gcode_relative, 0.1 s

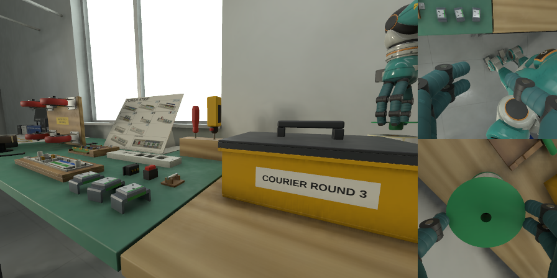R 647 -424 144, -3 0 -100, -54 84 1, 86, tips 0 -54 145, 12 50 147, -12 50 147. L 292 269 405, 10 -27 -96, -47 -86 19, 41, tips 0 29 146, 12 -28 147, -12 -28 147. Base. Head 6 7. Camera 184 9 145, 99 10 -12, 10 -100 0

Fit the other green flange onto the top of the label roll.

T1 G91 G1 X0.1 Y0.3 Z-0.5 A0.0 B0.0 C0.0 S71.3
T2 G91 G1 X0.0 Y0.0 Z0.0 A0.0 B0.0 C0.0 S40.6
